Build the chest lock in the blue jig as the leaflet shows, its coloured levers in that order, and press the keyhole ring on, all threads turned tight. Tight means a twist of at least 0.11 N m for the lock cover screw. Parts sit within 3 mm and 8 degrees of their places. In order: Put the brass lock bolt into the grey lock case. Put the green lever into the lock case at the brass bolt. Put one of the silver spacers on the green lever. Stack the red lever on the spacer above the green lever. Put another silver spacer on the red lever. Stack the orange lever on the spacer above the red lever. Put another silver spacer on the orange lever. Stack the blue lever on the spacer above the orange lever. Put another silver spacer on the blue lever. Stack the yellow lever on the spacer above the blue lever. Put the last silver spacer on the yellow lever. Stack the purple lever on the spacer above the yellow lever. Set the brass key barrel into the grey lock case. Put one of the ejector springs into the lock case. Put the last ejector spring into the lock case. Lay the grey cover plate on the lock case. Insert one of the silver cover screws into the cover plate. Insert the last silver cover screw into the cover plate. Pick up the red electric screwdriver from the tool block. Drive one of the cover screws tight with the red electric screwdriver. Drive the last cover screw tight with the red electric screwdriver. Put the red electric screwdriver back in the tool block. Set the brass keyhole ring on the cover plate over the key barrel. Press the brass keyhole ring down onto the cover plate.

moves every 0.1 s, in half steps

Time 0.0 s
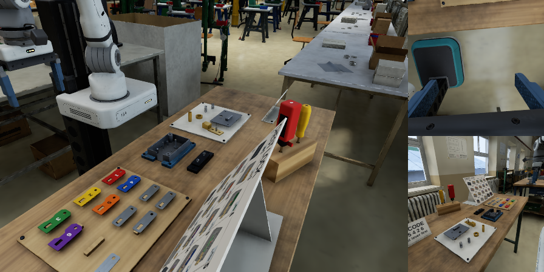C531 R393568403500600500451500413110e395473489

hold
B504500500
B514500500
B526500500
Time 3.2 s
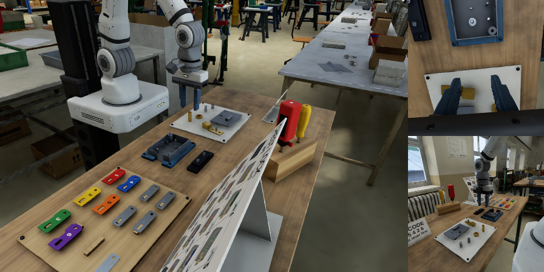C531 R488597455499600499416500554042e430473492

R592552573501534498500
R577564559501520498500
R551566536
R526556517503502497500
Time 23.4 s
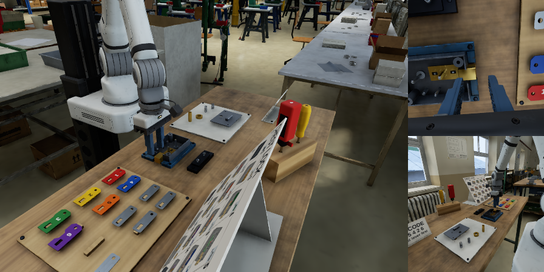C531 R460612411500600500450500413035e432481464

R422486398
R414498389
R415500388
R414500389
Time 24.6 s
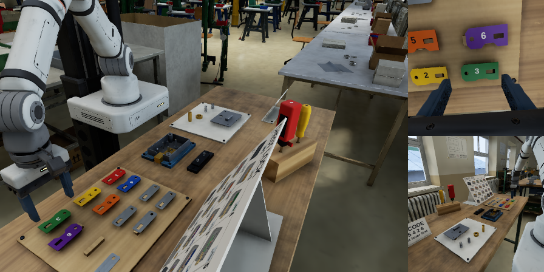C531 R413614353501600501451501413071e412502431

R497510495
hold
hold
hold
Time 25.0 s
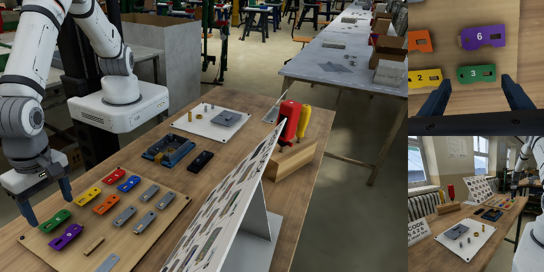C531 R413615352500600500450500413071e412503430

R500514500
R501526498
R503536499
R503532499
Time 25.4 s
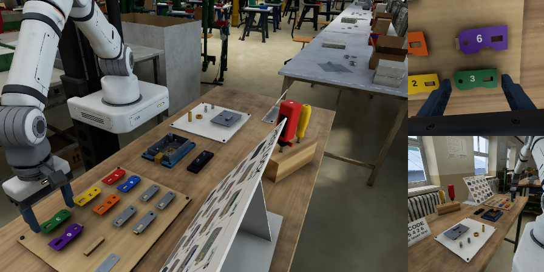C531 R413620352500600500450500413071e412505428

R500524500
hold
hold
R500500500
R500500500498500499487
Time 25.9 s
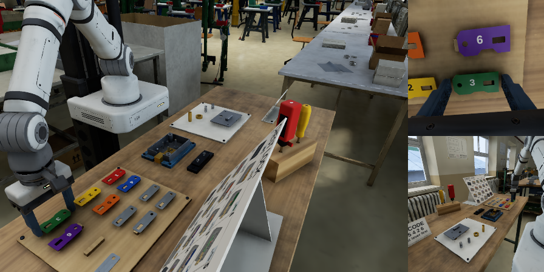C531 R413622352500600500450500413071e412507427

hold
hold
hold
hold
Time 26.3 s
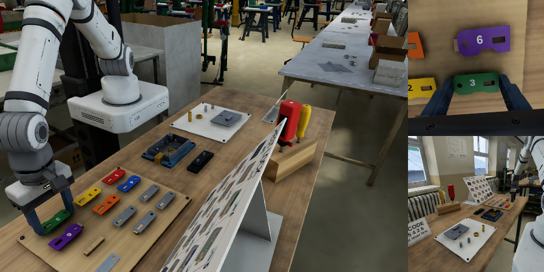C531 R413622352500600499450500413064e412507427

hold
R500500500500500500492
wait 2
R501476503
R507454511
R527440539
R551450569
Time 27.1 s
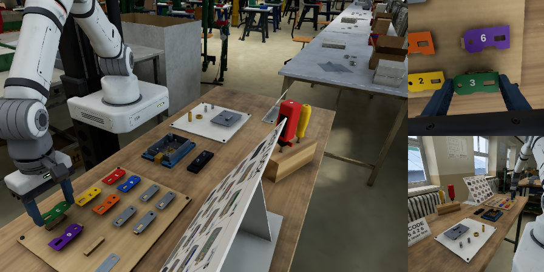C531 R415615355501600499450500413064e413502431

R570468595
R576486607
R579498612503500499500
R581500613
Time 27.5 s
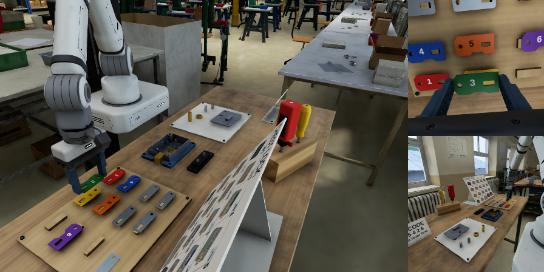C531 R430611374500600499450499413064e420490445

R581502613
R580500615
R581500613
R581500613
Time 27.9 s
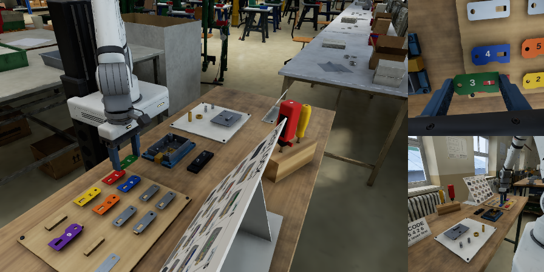C531 R447611397500600499450500413064e427483457

R581500611
R581500613
R579500611
R575504603
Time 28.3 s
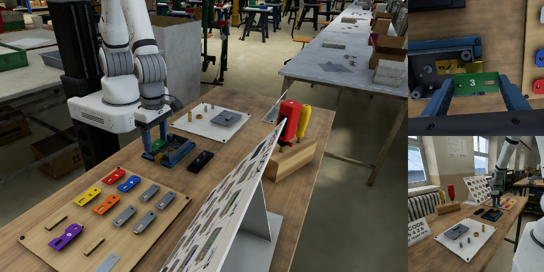C531 R463611419500600499450500413064e433479469

R555518575
R532530542
R514526515
R505512504
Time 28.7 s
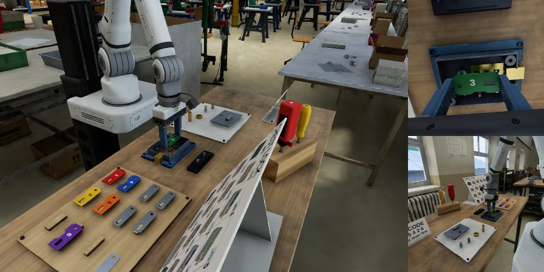C531 R471616429500600500450500413064e438479471

hold
hold
hold
hold
R500502500
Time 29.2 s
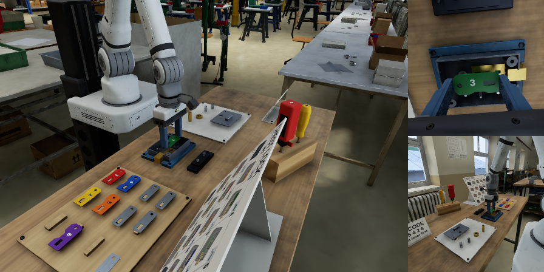C531 R471616429501600500450500413064e438480471

R500506500
R500510500
R500512500
R498512499
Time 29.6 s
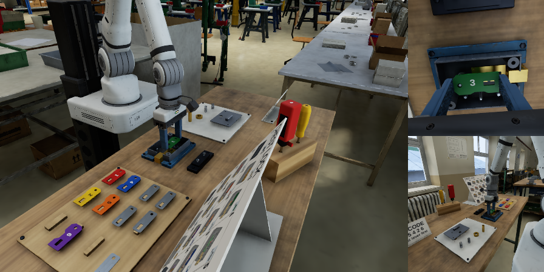C531 R471618429500600500450500413064e439480470

R498512499
R500512500
R500512500
R500512500
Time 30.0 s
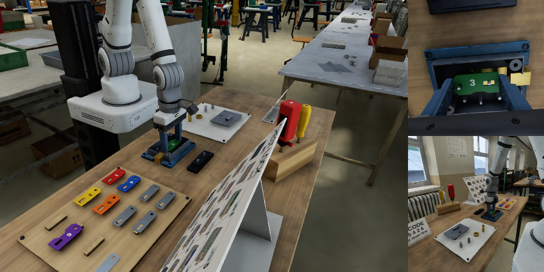C531 R471620429500600500450500413064e440481468

R500512500
R500512500
R500512500
R500510500
